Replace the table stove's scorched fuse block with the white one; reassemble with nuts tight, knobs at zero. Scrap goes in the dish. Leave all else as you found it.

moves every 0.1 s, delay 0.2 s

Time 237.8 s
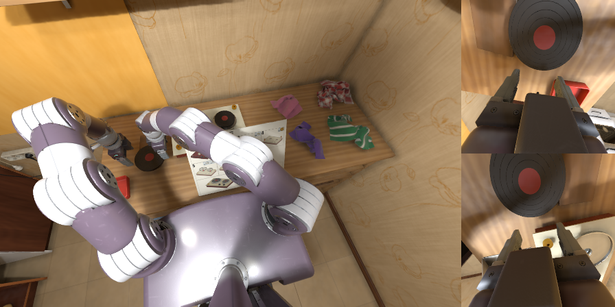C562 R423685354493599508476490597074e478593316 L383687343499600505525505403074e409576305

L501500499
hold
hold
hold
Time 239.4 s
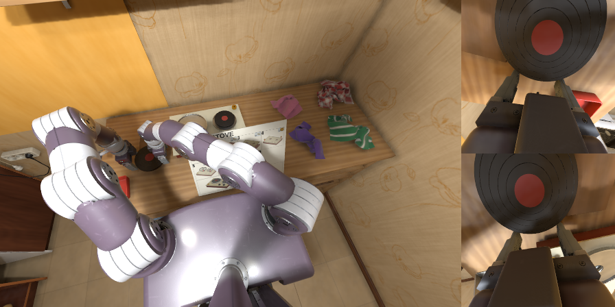C562 R419697354493599509477490597074e474607316 L384699344497600505525505403074e408584309

R496497498 L506498501
R495495498 L507495501
R496487498 L508488502
R496477499 L510479503
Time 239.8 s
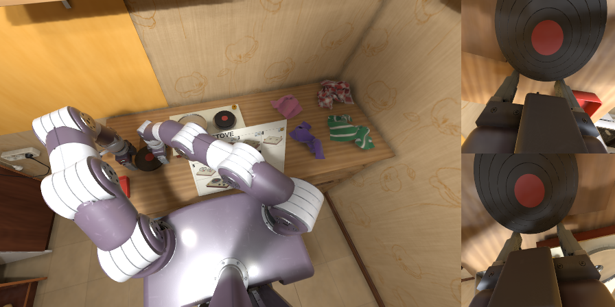C562 R420697354494599509477490597074e475608316 L384699344497600504525505403074e409584309

R498466501 L512469504
R500460503 L514464506
R503459507 L517463510
R506463510 L520466513
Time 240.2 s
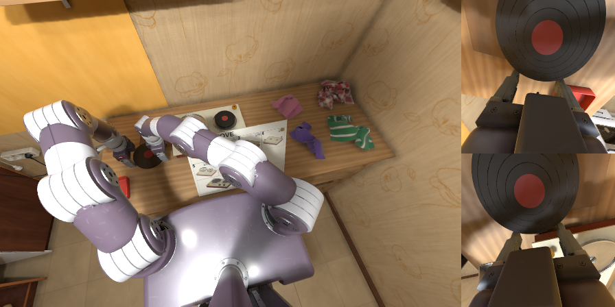C562 R422687356495599509477490597075e476598316 L386688345496600505524506403075e412576307

R510471514 L524474518
R514480518 L529484521
R518488522 L533492525
R520492524 L535495527
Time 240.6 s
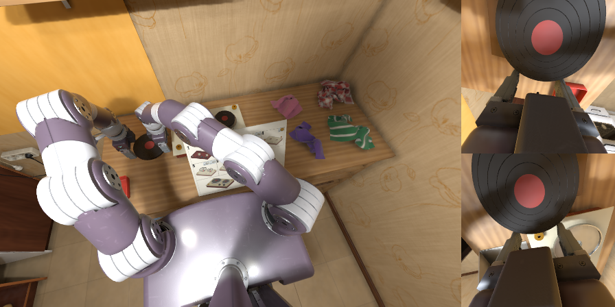C562 R428677362495600509477490597075e481589319 L393678352495600504524505403075e418570307

R521494524 L536497528
R521494524 L536496528
R521494524 L537497528
R522494524 L537497528
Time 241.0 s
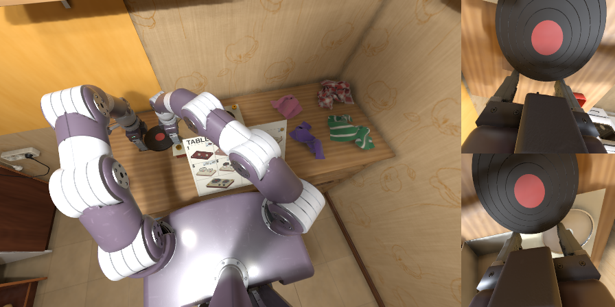C562 R440677373495600509477491597075e487587324 L404678362495600503525504403075e425572313

R521494524 L537496528
R521494524 L537496528
R521494525 L537496528
R521494524 L537497528
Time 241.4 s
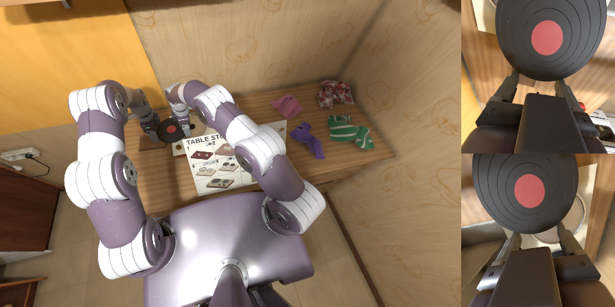C562 R451676384495600509476491597075e493587331 L415677373495600503525504403075e432577318

R520495524 L537497528
R519496523 L536497527
R516499520 L532499523
R510502514 L527503518
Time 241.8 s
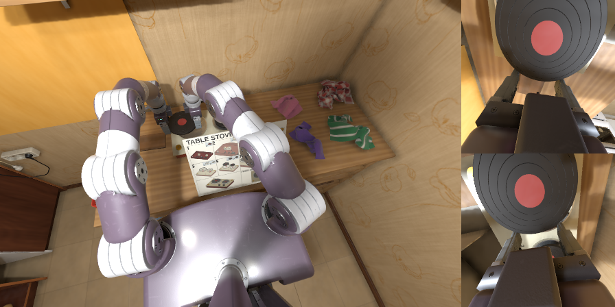C562 R462676395495600509476491597075e499590336 L426678384495600503525504403075e438584323

R503506507 L519507511
R497508501 L513509506
R493506499 L510507503
R492503498 L509504502
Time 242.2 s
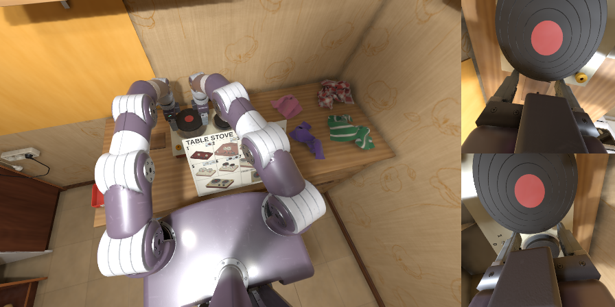C562 R467680399495600509476491597075e501594339 L431681388495600503525504403075e441590326

hold
hold
hold
hold
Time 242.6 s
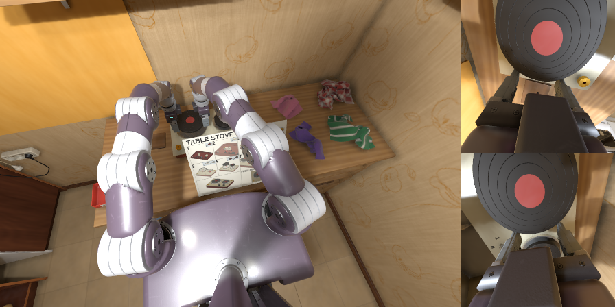C562 R468682399496600509476490597075e501595339 L431683389495600503525504403075e441592326

hold
R491498497 L507499501
R490501497 L507502501
R491502498499500504500 L507503501
R492501498 L508502502
L509500502
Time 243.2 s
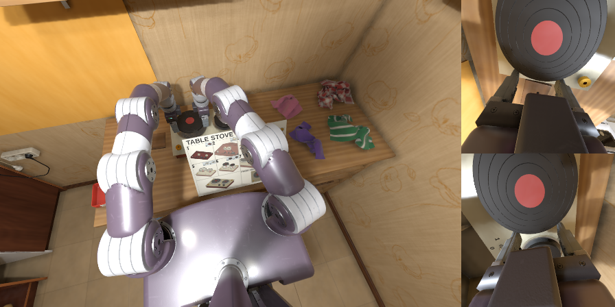C562 R467684399496600509476491597075e501597340 L431685388495600503525504403075e440593327

hold
hold
R492497497 L508498501
R492500497 L508500501
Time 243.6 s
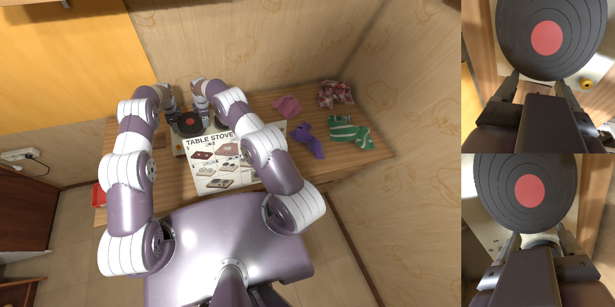C562 R467685399495600508476491597075e501598340 L431686389495600503525504403075e440594327

R492503497 L508504502
R492505498 L509506502
R493506497 L509507501
R493506497 L509506501
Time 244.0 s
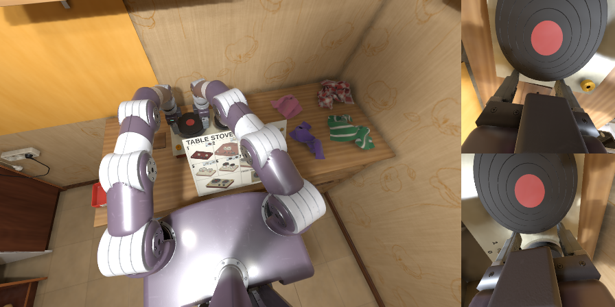C562 R467688400495600508476491597075e501600340 L431689389495600503525504403075e440596327

R492504497 L508505501
R492504497 L508505501
R492505497
hold
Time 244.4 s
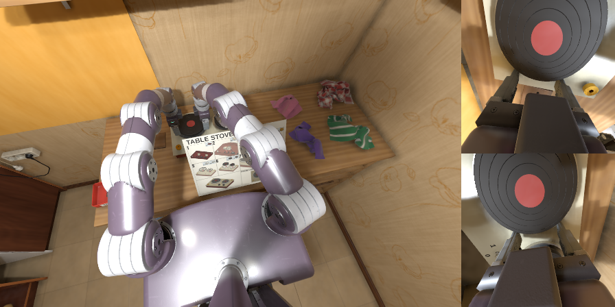C562 R467690401495599509476490596075e500602342 L431691390495600505525506403075e440598329

R492501497 L508501501
R492498497 L508498501
R492496497 L508497501
R492495497 L508496501
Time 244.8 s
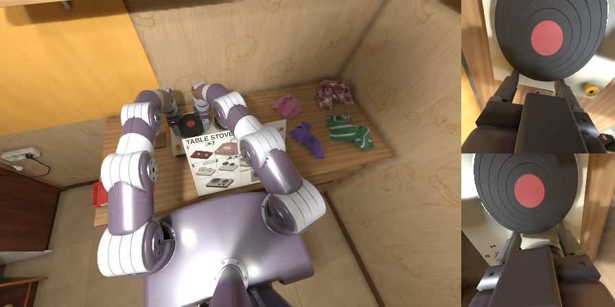C562 R467690400495599509476490597075e501602341 L431691389495600505525506403075e440598328

L508495501
hold
hold
R494495498 L506495501
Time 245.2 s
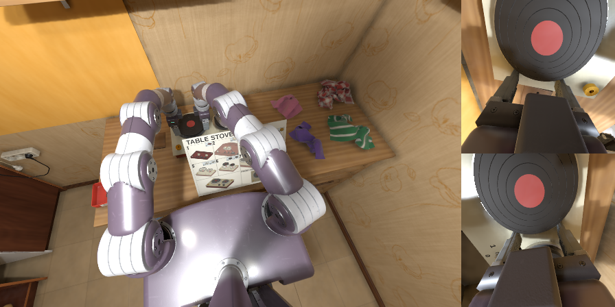C562 R467690400495599509476490597075e501601340 L431691389495600504525505403075e440597327

R497494499 L504495500
R501492500 L500492499
R505488500 L497487498
R511481500 L494480496501499498500
R518481498 L492477491500496499500
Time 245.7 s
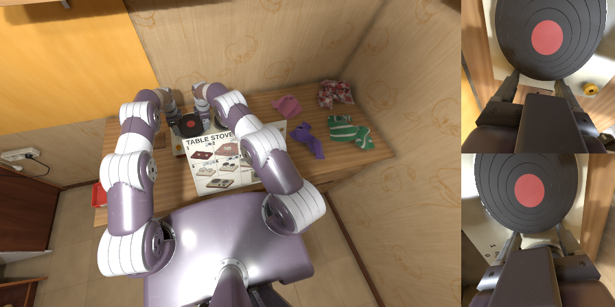C562 R467689400493599509476490596074e502599340 L431690389496600505525505403074e439595327

R528485497499501500500 L488479482500490499500
R540492495498500499476 L483484472500483499500
R549498494498500498500 L477490463500478498500
R555501493498500498500 L473494456499474498460
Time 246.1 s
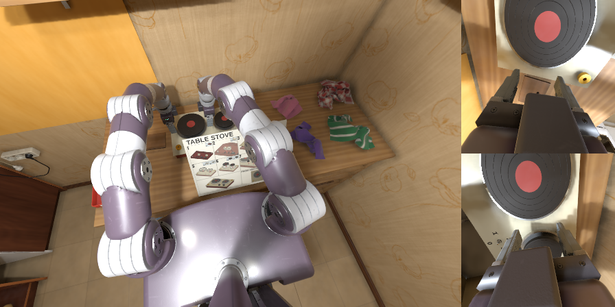C562 R476682400493599508476491597073e508589341 L426682384498600505534506406074e436584323

R556503493498500498500 L471497453499472498500
R557504493498500498500 L471498453499472499500
R557506493498500498500 L471498453498472499500
R557507493498500498500 L471499453498472499500
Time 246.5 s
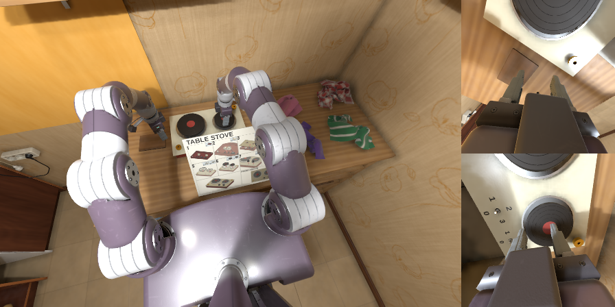C562 R499683397495600505476494597050e520583342 L415680366498600505567505426034e429573314

R557508493498500498500 L470502453499471499500
R556509493498500498500 L471505454499472499500
R556510493499500498500 L471507453499472499500
R554511494499500497500 L471508454499472499500
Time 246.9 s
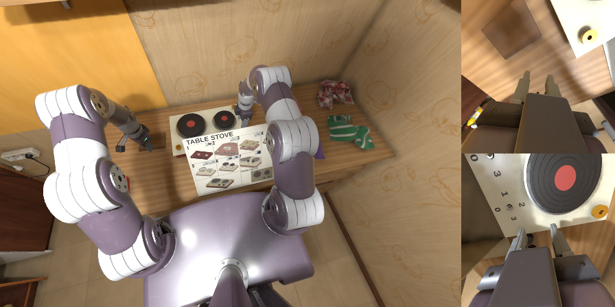C562 R522687395497600502476497597050e532582343 L403680347499600503591503458034e421568306

R547512494 L471508454499472499500
R538514495499500498500 L471509454498472499500
R524515497 L472509456498473500500
R512515499 L475511460498476500500
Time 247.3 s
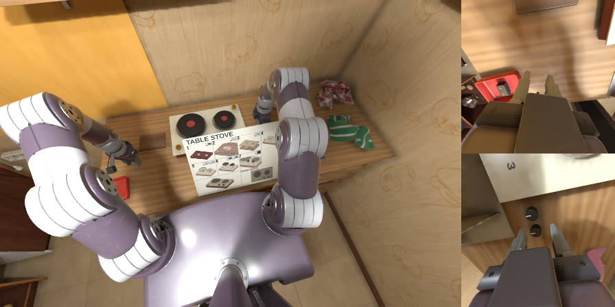C562 R543692393499600501476499597050e543585345 L391683329500600502600500497034e411567297

R504511499 L481512471499482500500
R501506499 L488512481499489500500
L494509490500495501500
R501500500500500500500 L498505496
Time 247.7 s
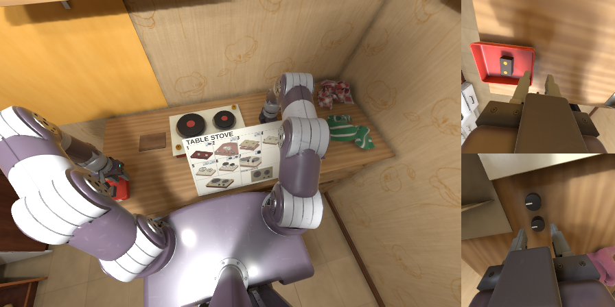C562 R548697392500600500476500597050e545589346 L382688315500600501596499528034e404569292

L500502499
hold
R500499499
hold
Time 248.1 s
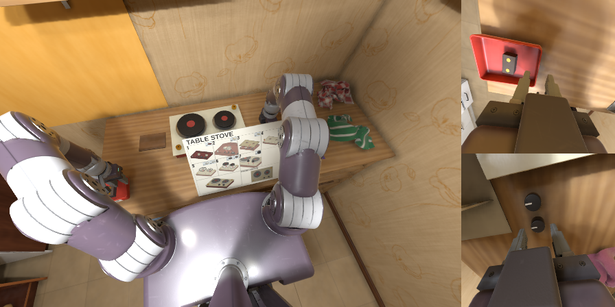C562 R548698393500600500476500597050e545589346 L381690314500600501595500530034e403571292

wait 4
R500499499
hold
L500499499
R500499499
hold
R500501499
R500511499
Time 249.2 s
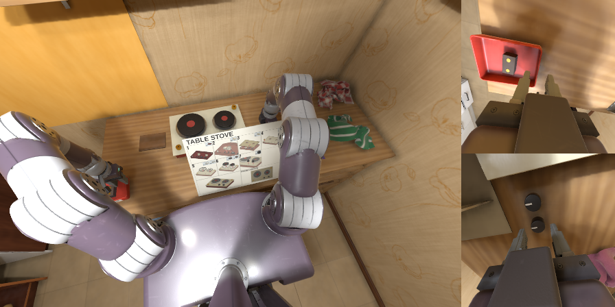C562 R548698392500600500476500597050e545589346 L381690314499600501595500530034e403570292

R500520498
R500521498
R500515499
R500507499
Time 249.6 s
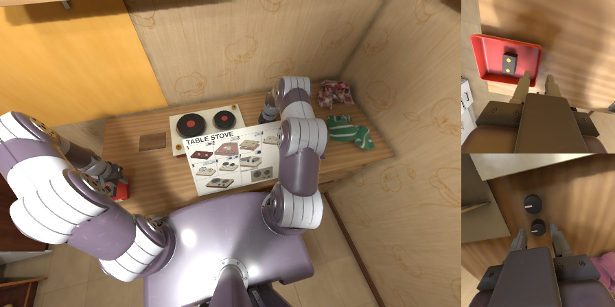C562 R548704392500600500476500597050e545594347 L381690314499600501595500530034e403570292

hold
hold
R501499499500500500460
R501499499500500500460
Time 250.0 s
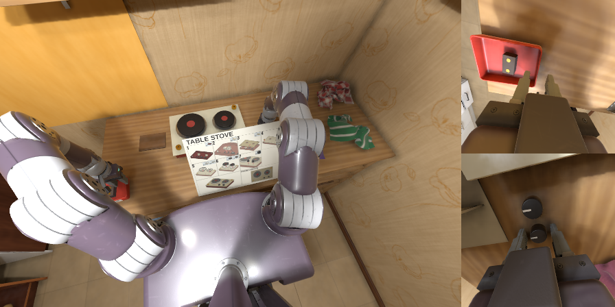C562 R548706392500600500476500597050e545596347 L381690314499600501595500530034e403570292

R500499499500500500465
R500499499
hold
hold
